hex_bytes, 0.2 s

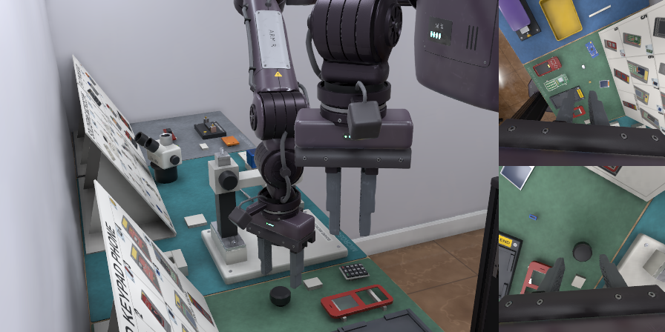R 31 533 777, 0 100 1, -75 -1 66, 54. L 95 285 506, 0 100 1, -99 0 16, 20. Base. Camera 595, -2 39 92, 100 4 0

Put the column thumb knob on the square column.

8067F88A08008008008307FC8027FF800800800D10800800800
